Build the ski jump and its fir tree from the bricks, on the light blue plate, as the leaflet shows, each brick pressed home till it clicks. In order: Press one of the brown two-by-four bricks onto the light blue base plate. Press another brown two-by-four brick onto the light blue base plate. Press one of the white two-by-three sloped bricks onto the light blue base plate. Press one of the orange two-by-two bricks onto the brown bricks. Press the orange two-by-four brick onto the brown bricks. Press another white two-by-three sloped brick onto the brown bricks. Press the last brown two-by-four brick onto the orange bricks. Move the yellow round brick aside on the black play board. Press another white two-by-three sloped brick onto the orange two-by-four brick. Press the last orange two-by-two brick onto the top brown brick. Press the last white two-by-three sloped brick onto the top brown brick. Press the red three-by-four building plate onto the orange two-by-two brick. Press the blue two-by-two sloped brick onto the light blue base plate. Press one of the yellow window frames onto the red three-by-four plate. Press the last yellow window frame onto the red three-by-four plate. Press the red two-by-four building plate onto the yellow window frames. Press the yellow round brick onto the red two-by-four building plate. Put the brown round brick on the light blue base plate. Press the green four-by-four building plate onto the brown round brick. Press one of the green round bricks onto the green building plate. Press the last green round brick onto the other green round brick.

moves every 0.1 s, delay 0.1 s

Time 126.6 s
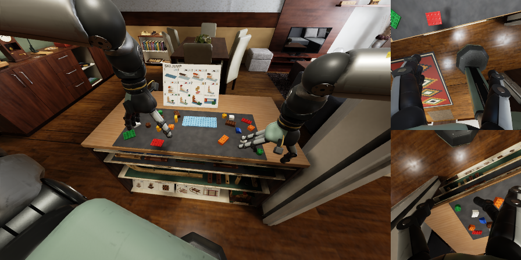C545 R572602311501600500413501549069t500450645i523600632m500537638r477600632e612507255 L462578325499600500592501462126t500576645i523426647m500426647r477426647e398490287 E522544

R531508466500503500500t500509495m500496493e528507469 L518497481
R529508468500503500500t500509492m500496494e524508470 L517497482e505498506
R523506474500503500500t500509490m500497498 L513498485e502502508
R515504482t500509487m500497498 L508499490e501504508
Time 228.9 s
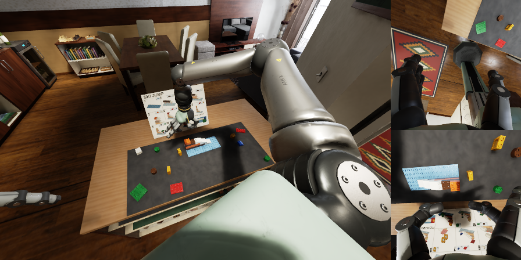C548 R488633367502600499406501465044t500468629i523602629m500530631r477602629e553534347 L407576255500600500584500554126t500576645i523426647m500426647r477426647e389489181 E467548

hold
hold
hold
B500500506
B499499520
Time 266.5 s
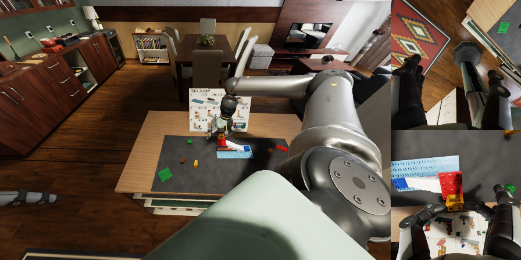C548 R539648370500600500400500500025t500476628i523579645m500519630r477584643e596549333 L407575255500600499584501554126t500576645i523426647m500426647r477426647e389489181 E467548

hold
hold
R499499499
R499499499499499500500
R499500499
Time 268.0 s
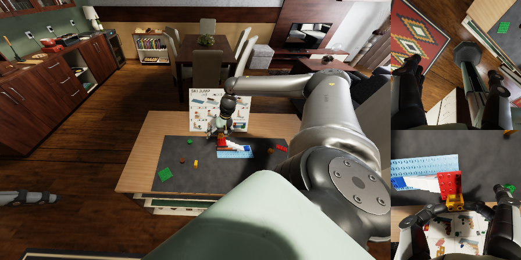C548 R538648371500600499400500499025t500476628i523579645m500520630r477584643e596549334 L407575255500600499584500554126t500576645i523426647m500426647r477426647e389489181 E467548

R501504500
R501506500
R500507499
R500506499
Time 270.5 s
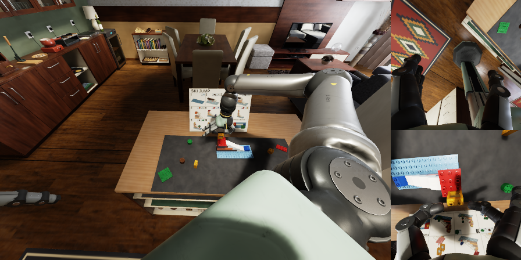C548 R537642369500600499400500493043t500469629i523602629m500529631r477602630e596547333 L407575255500600499584501554126t500576645i523426647m500426647r477426647e389489181 E467548

R472489472501471500500e488491507
R465501466500464500500
R463509464500461500500
R464514465500462500500
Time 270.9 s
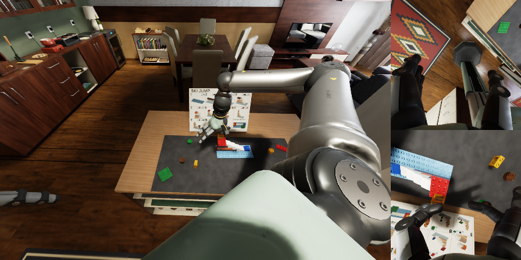C548 R523641356501600500416500445044t500468629i523602629m500530631r477602629e589545338 L407575255500600499584501554126t500576645i523426647m500426647r477426647e389489181 E467548

R464518464500461500500
R464522464500462501500e463504516
R466528466500464501500
R471532472501470501500
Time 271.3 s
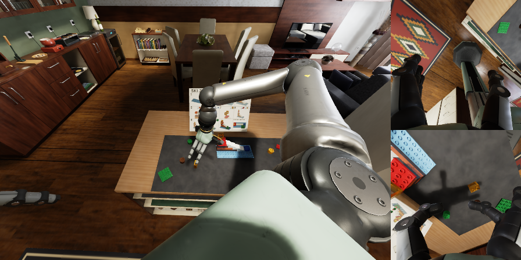C548 R509649343501600500454500411044t500468629i523602629m500530631r477602629e573546345 L407575255500600499584501554126t500576645i523426647m500426647r477426647e390489181 E467548

R481532480500479501500
R491527490500489501500
R497515496
hold
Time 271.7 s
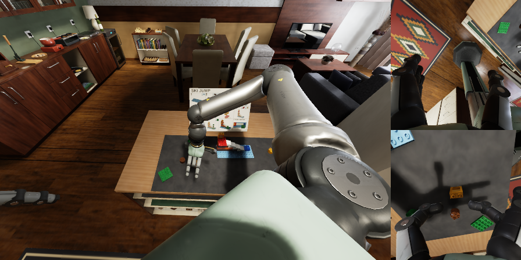C548 R502662336500600500480500402044t500468629i523602629m500530631r477602629e565553347 L407575255500600499584500554126t500576645i523426647m500426647r477426647e390489181 E467548

hold
hold
hold
hold
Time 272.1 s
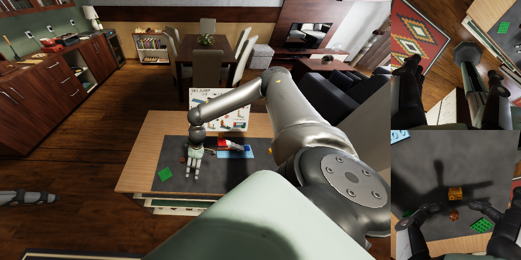C548 R501662336500600500480500402044t500468629i523602629m500530631r477602629e565553347 L407575255500600499584500554126t500576645i523426647m500426647r477426647e390489181 E467548

R501500500
hold
hold
R501499499
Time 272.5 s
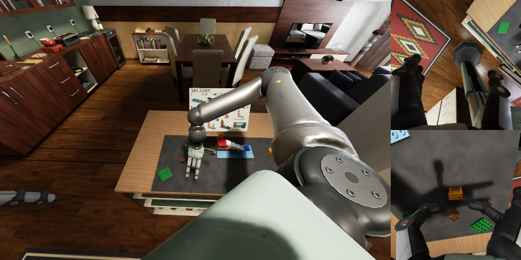C548 R501662336500600500480500402044t500468629i523602629m500530631r477602629e565553347 L407575255500600499584500554126t500576645i523426647m500426647r477426647e390489181 E467548

hold
hold
R501504499
R501510499
R500515499
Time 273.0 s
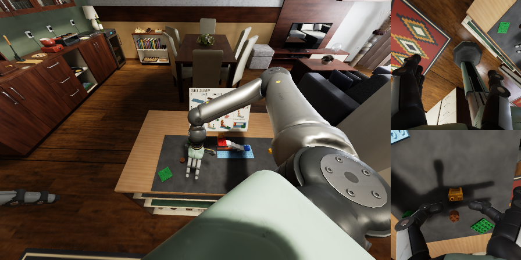C548 R502664336500600500480500402044t500468629i523602629m500530631r477602629e564554347 L407575255500600499584500554126t500576645i523426647m500426647r477426647e390489181 E467548

R500517500t500503500m500498500
R500514499500500500500t500507500m500495500
R501509499t500510500m500491500e494503500
R501504499t500512500m500489500
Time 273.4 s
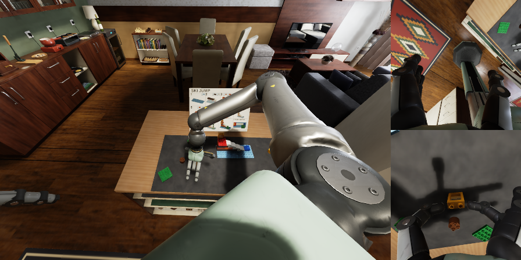C548 R502672336500600500480500402031t500475629i523602629m500524631r477602629e563559347 L407576255500600500584500554126t500576645i523426647m500426647r477426647e390489181 E467548

Rm500489500
Rt500498499m500496498
Rt500504496i500498502m500485491r500496504
Rt500511492i500496503m500476484r500494505
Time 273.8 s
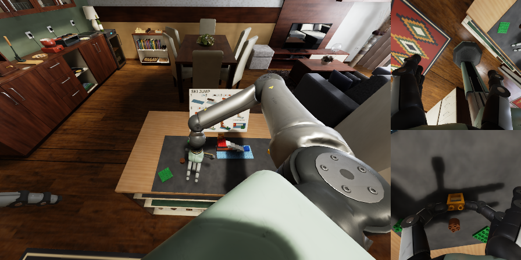C548 R502672336500600500480500402027t500476629i523602629m500520630r477602630e562558347 L407576255500600500584500554126t500576645i523426647m500426647r477426647e389489181 E467548

R500498500t500515491i500494505m500475484r500494505
R501488500500501500500t500517492i500494505m500474485r500494505
R504476501500504500500t500517492i500494505r500494505
R513466506500513500500i500493505r500493505
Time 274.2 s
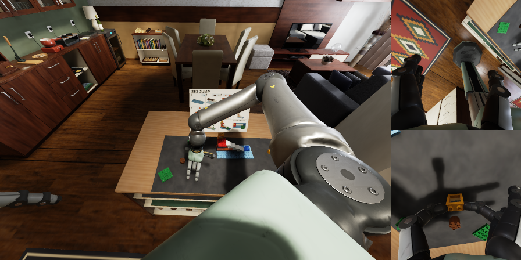C548 R502667336500600500477500403026t500476628i523595635m500520630r477595636e565556347 L407576255500600499584500554126t500576645i523426647m500426647r477426647e389489181 E467548

R522460511500522500500t500517491i500493504m500473483
R530462517500529500500i500493504
R534468520499534500500i500493504r500496502
R535474521499537500500e536491483
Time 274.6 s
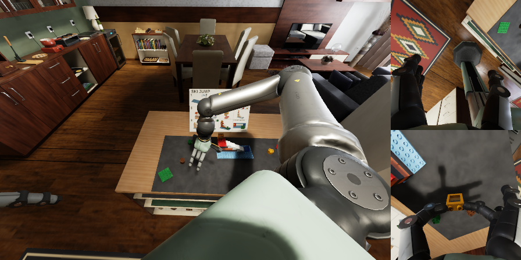C548 R514651344499600500439500421025t500477628i523587640m500520630r477588640e581550342 L407576255500600499584500554126t500576645i523426647m500426647r477426647e389489181 E467548

R535478521499537499500i500495503r500496503e532492483 Le501501502
R535482521499537499500i500495503r500495503e531498483
R534487520500536500500i500495503r500497502e527499483
R533494519500535500500i500495503r500501499
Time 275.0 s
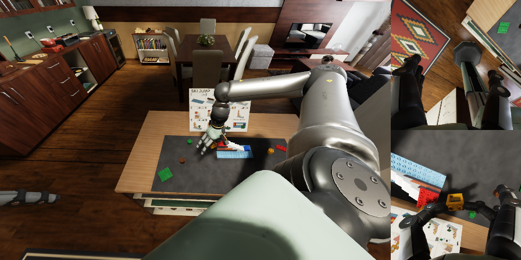C548 R529643353499600500406499466025t500477628i523581643m500520630r477583644e596547334 L407575255500600499584500554126t500576645i523426647m500426647r477426647e389489181 E467548

R529499517500530500500r500501499
R520509511500521499500
R512514507500513499500r500498501
R505510503
